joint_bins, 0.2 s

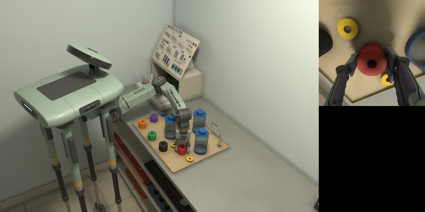R joints 14 106 85 105 -107 -90 15, 405 -444 44, 0 0 -100, 71 -71 0, 53. Torso joints 608. Base. Camera -608 -1247 1243, 59 57 -57, 70 -71 0

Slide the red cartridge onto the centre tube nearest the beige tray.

128 128 128 128 128 128 128 97 128 128 128 128
